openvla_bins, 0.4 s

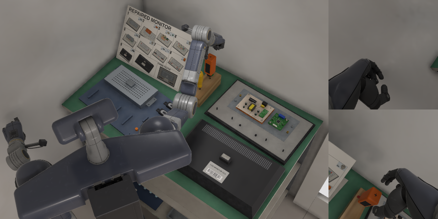R 217 -269 1890, 5 59 81, 59 -67 45, 65, tips 15 7 124, 23 86 126, 6 87 125, -10 40 66, -22 39 60. L -612 88 1745, -18 6 98, 34 94 1, 6, tips 17 -32 107, 18 -62 108, 6 -43 74, -10 -40 66, -21 -39 59. Base. Camera 1643, -5 -59 -81

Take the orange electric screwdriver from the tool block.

129 130 130 128 128 128 172 128 128 128 128 128 128 128 128 128 128 128 128 128 128 128 128 128 128 128 128 128 15 128 128 128 128 128 128 128 128 128 128 128 128 128 128 128 128 128 128
